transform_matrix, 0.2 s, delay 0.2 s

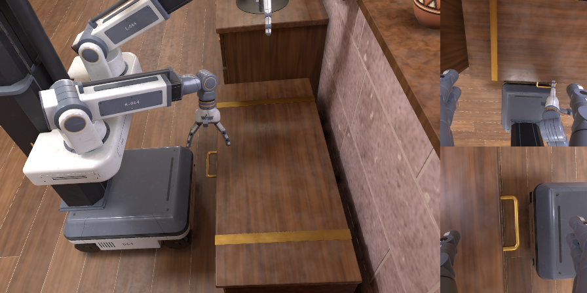R 417 -61 556, -8 -33 -94, -100 0 9, 126, tips 0 -75 145, 12 74 146, -12 74 147. L 653 155 918, 0 0 -100, 0 -100 0, 126, tips 0 75 145, 12 -74 147, -12 -74 147. Camera 561 -920 1528, -8 65 -76, 99 0 -10
right matrix: 0.032 -0.996 -0.083 0.417 -0.943 -0.003 -0.333 -0.061 0.332 0.089 -0.939 0.556; gripper: 0.126; thumb: 0.000 -0.075 0.145; index: 0.012 0.074 0.146; middle: -0.012 0.074 0.147
left matrix: 1.000 0.000 -0.002 0.653 0.000 -1.000 -0.001 0.155 -0.002 0.001 -1.000 0.918; gripper: 0.126; thumb: 0.000 0.075 0.145; index: 0.012 -0.074 0.147; middle: -0.012 -0.074 0.147

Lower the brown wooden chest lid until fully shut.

done
